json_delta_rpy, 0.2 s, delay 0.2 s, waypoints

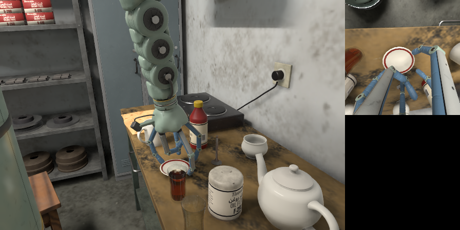R 245 -459 24, 11 -17 -98, 54 -81 21, 80, tips 0 41 125, 49 -16 192, 29 39 192, -29 39 192, -49 -16 192. Camera -340 -267 413, 89 -27 -36, -31 -95 -4

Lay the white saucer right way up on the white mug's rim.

{"arm": {"position": {"x": 38.3, "y": 3.0, "z": 46.7}, "rotation": {"roll": 0.0, "pitch": 0.0, "yaw": 0.1}, "thumb": {"thumb_x": 0.0, "thumb_y": 1.0, "thumb_z": -1.1}, "index": {"index_x": -3.2, "index_y": 0.7, "index_z": -0.3}, "middle": {"middle_x": 0.4, "middle_y": 0.5, "middle_z": 0.4}, "ring": {"ring_x": -0.4, "ring_y": 0.5, "ring_z": 0.4}, "little": {"little_x": 3.2, "little_y": 0.7, "little_z": -0.3}}}
